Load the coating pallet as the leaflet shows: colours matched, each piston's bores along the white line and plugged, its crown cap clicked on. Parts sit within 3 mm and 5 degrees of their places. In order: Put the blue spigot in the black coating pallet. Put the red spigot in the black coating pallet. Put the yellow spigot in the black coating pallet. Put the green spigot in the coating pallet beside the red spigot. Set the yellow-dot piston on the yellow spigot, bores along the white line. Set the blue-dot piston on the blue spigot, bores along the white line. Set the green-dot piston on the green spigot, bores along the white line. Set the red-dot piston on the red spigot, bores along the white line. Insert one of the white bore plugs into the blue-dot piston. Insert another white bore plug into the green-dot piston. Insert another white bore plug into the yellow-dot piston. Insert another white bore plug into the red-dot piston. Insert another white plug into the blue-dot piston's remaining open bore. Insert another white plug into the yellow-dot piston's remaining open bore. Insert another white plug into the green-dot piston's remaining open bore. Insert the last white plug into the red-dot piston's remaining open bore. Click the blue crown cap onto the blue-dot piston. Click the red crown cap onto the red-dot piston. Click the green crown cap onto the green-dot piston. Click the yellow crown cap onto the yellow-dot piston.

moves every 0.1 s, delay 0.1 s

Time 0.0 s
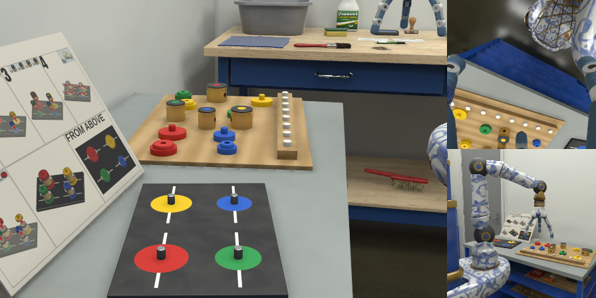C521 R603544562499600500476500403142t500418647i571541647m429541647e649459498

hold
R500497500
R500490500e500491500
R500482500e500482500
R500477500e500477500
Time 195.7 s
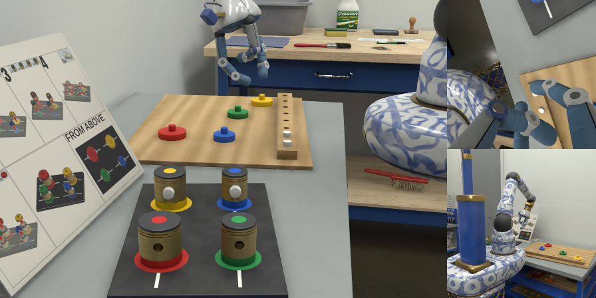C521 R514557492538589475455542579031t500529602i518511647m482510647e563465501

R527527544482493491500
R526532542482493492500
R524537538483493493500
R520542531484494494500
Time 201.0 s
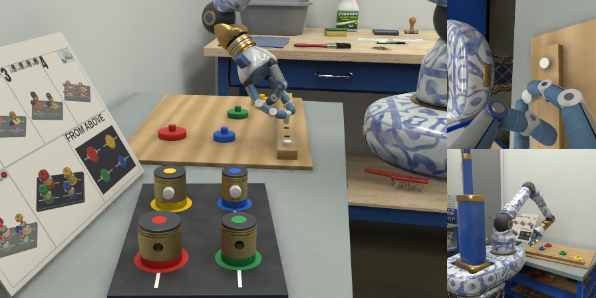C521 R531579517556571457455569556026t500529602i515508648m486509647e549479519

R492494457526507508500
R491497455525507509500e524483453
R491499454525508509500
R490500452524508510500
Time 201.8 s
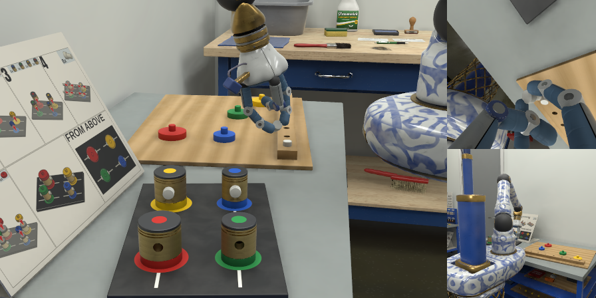C521 R522577480530595509464502593026t500529602i515508648m486509647e567468482

R490502449519507512500
R490503448518507512500
R489503447517507513500
R489503446516507513500
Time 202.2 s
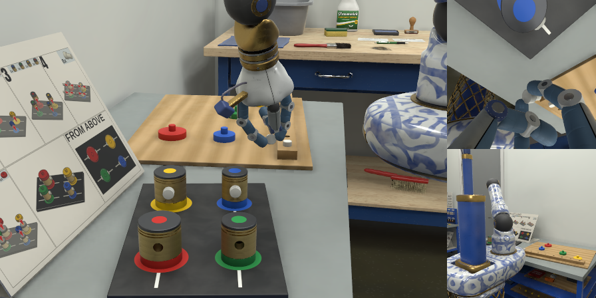C521 R518578459517593533476472593026t500529602i515508648m486509647e572476463

R489503447515506512500
R489503449513505511500
R489502453511504510500
R492502463508503508500
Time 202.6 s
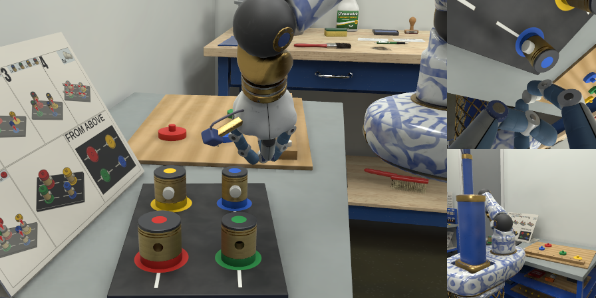C521 R513579437505586551491449586026t500529602i515508648m486509647e573495446

R494502474506502505500
R496501488503501503500
R498500497
hold
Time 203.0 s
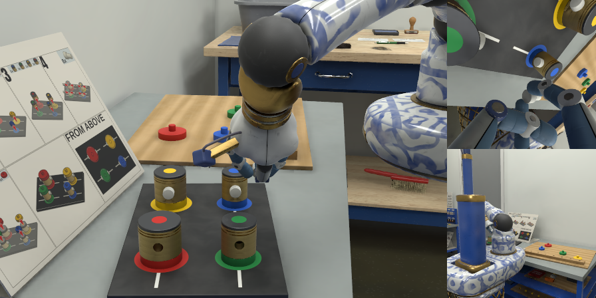C521 R510580425499581559498441581026t500529602i515508648m486509647e570511441

hold
hold
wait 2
R500500501
hold
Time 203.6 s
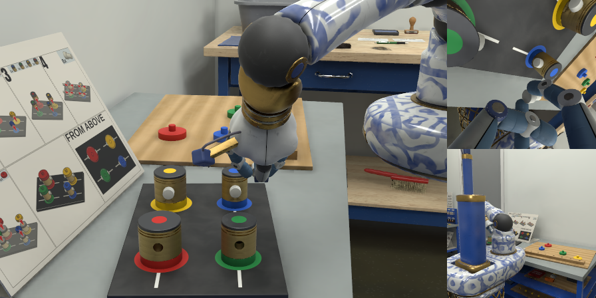C521 R510579425499581559499441581026t500529602i515508648m486509647e570510441

R500499501
hold
hold
B500502500
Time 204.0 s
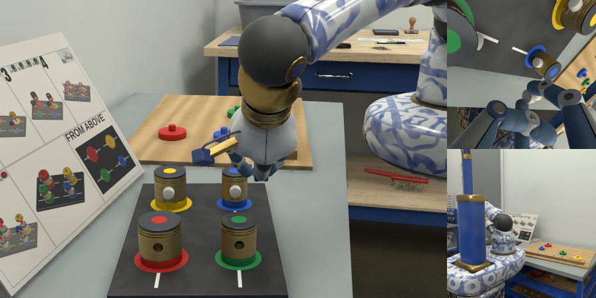C521 R510579425499581559499441581026t500529602i515508648m486509647e570510441

B500508500
B500517500
B500525500
B500531500
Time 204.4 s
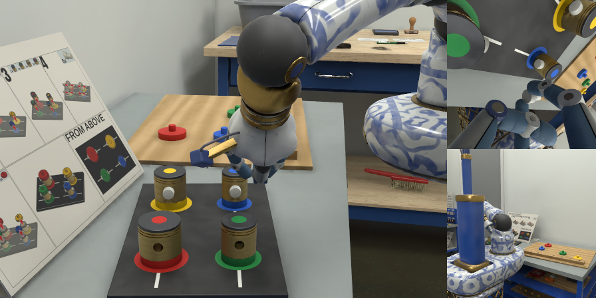C521 R510579422499581559499441581026t500529602i515508648m486509647e569510438

B500537500
B500540500
B500541500
B501539500
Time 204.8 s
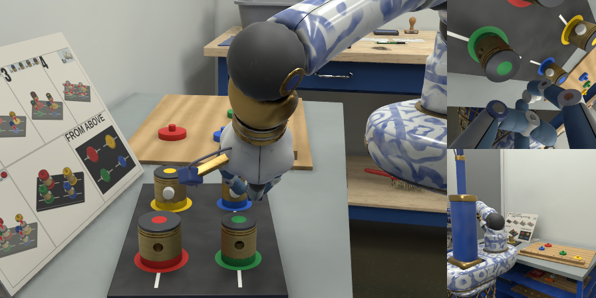C521 R507579408499581559499441581026t500529602i515508648m486509647e566510423

B501535500
B500530500
B500523500
B500514500
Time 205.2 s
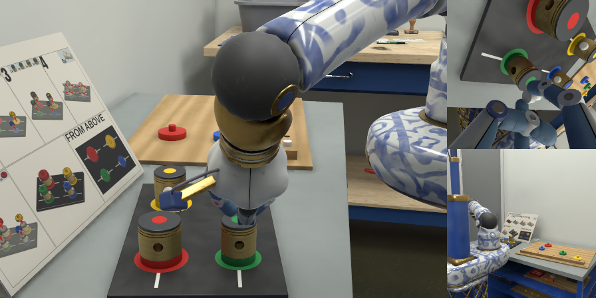C521 R504579393499581559499441581026t500529602i515508648m486509647e563510409

hold
hold
hold
hold
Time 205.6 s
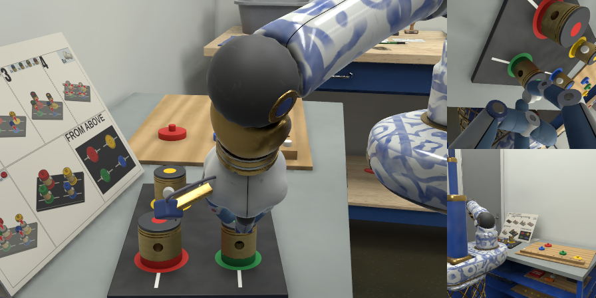C521 R503579390499581559499441581026t500529602i515508648m486509647e563510405

hold
hold
hold
R500507500
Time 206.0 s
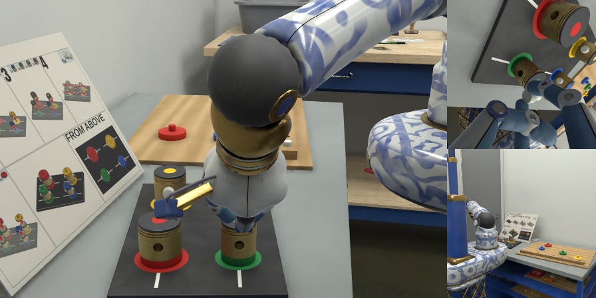C521 R503579390499581559499441581026t500529602i515508648m486509647e563510405

R499514500499501500500
R499523500499502500500
R499527500
R500525501
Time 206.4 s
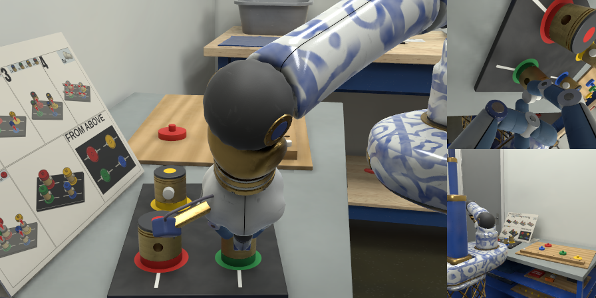C521 R503586390500581559500441581026t500529602i515508648m486509647e562513405

R500519500
R501511500
R500503500499500500500
hold
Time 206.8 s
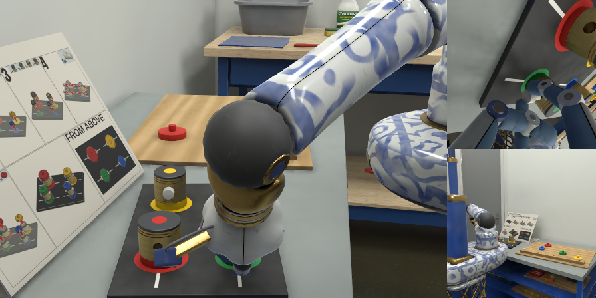C521 R503593390500581558500442581026t500529602i515508648m486509647e561518405

hold
R500500500
hold
hold
R500500499
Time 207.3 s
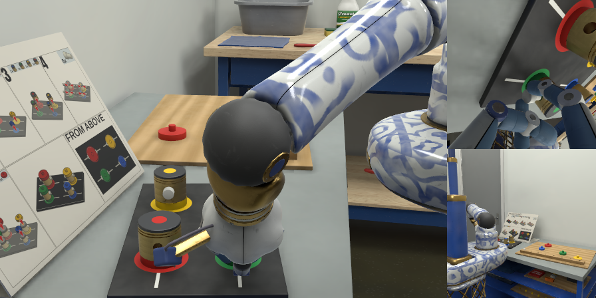C521 R503593390500582558500442582026t500529602i515508648m486509647e561517405

hold
hold
hold
R501500502
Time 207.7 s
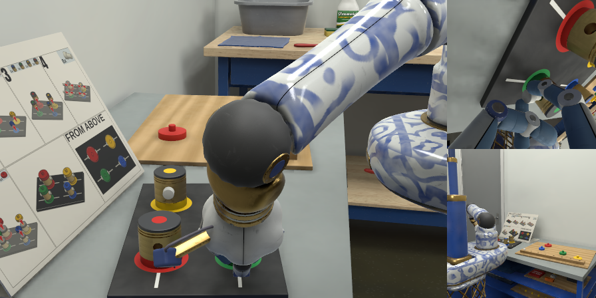C521 R503593389500582558500442582026t500529602i515508648m486509647e561518405

R501500503500500501500
R501499505
R501499505
R501499505
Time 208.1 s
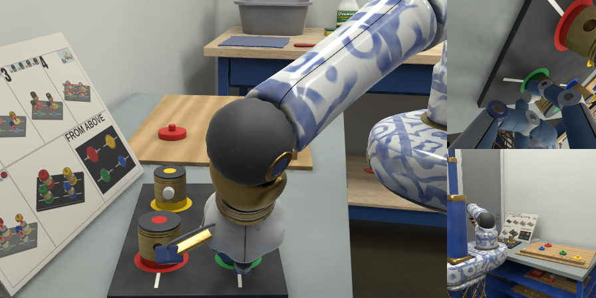C521 R503593391500582558501442582026t500529602i515508648m486509647e562516405

R500500506
R500500506
R500499506
R500499505
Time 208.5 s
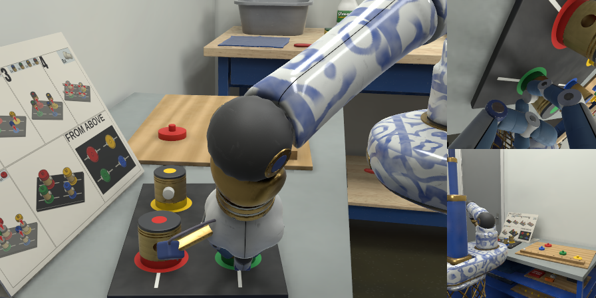C521 R503593393500582558501442582026t500529602i515508648m486509647e562514405

R500500505
R500500504
hold
hold
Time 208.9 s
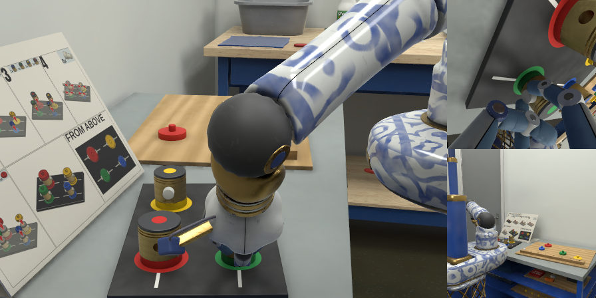C521 R503593395500582558501442582026t500529602i515508648m486509647e563512405

R500500501
hold
Ri503502500m496502500
Ri504503500
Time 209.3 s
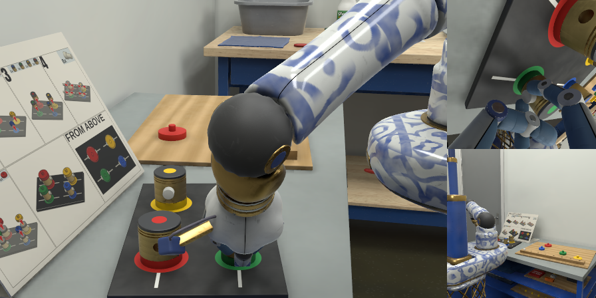C521 R503593395500582558501442582026t500529602i516507648m486509647e563512405

Ri504503500
Ri502502500m497502500
Ri500500499m499501500
Ri499500499
Rm500499499
hold
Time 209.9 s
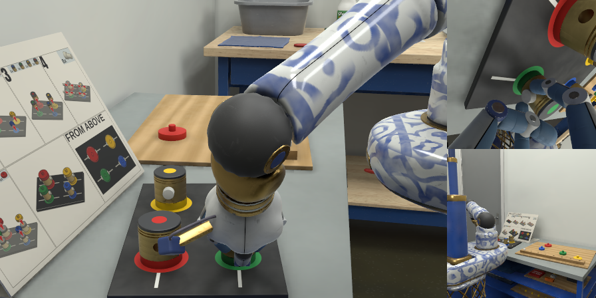C521 R503593395500582558501442582031t500529602i518510647m482511647e563512405

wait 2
R500489500
R500476501500500499500
R500464503498497495500
R501458507495494489500
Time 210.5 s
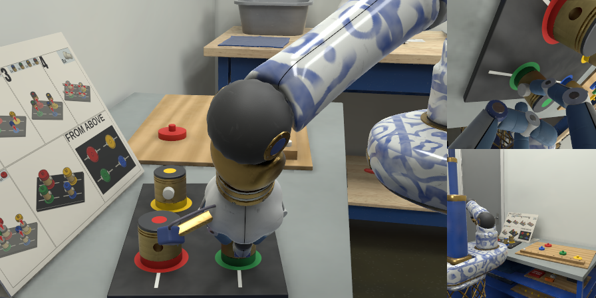C521 R503589395500582558500442582031t500529602i518510647m482510646e563509405

R504459518492492484500
R507465528489490480500
R508474537487488479500
R509482543486487479500
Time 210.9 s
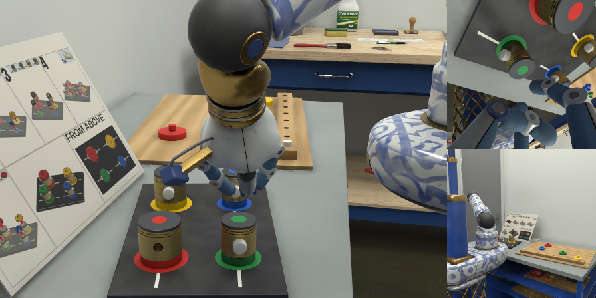C521 R505573402511586549480454586031t500529602i518510647m482510646e562493414

R511489547486488480500
R512493549486488481500
R512496550485488482500
R512497550485488483500
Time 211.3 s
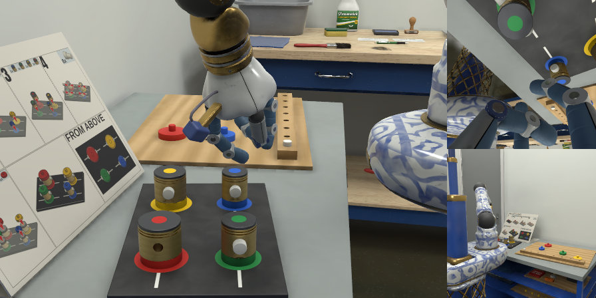C521 R510567420528590535454481587031t500529602i518510647m482510646e560478429

R512499550485489484500
R512501552484489484500
R512503552484490485500
R512503552484490486500
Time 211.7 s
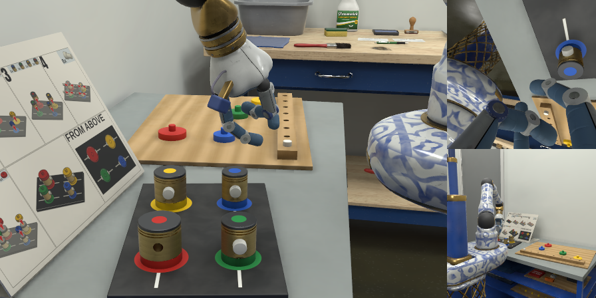C521 R515567441544588521439512578031t500529602i518510647m482510646e556471444

R513504551484490487500
R513506552484490488500
R512508552483491488500
R512509553483491489500
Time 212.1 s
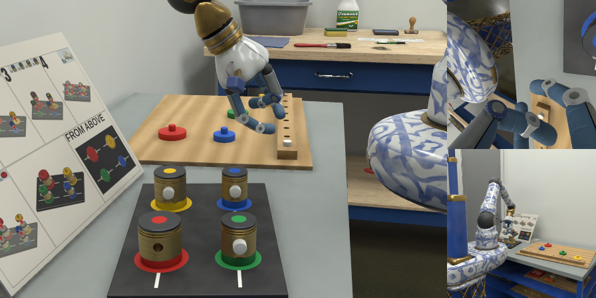C521 R521569462557582508433541562031t500529602i518510647m482510646e551471458

R512510553483492490500
R513512553483492490500e481516530
R513515551483492491500
R512519550483493492500
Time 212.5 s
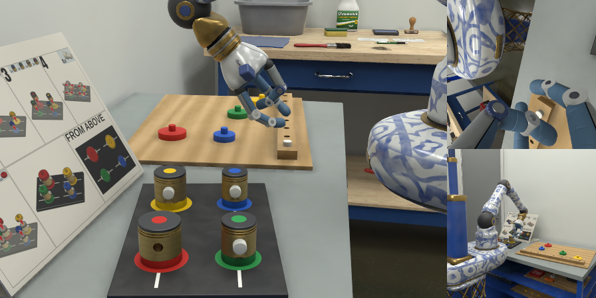C521 R526573484569572496435564541031t500529602i518510647m482510646e544476472

R511524546484494492500
R509527538486495494500
R507526525489496496500
R504522513493497497500
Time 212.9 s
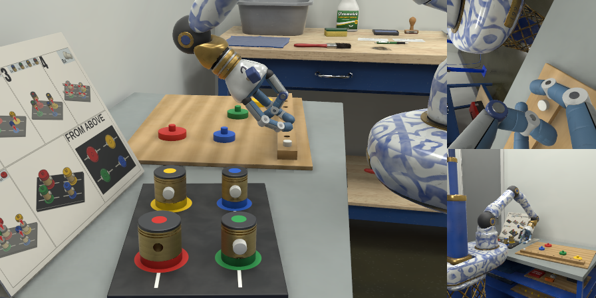C521 R531582503577562486440578518031t500529602i518510647m482510646e536487486

R501514505
R500505501
hold
hold
